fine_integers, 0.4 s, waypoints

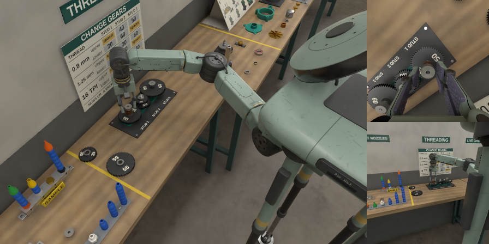R 792 215 92, 0 0 -100, 43 90 0, 39. Base. Camera -24 648 1015, 48 -44 -76, -68 -73 0
79183,21533,9157,6964,30622,-5,3930,0,0,0

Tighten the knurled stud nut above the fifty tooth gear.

79181,21547,9084,-6321,30771,-11,1935,-19,14,0
